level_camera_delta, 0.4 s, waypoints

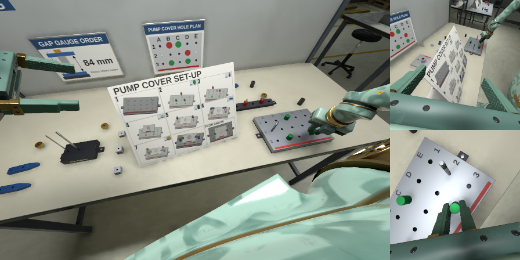R 488 484 357, 17 94 29, 84 2 -54, 18. L -261 191 257, 78 44 44, 45 9 -89, 110. Base. Camera 1390, 0 80 60, 100 0 0

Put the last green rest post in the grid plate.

R500509500500500500482 L500500500 B500500500
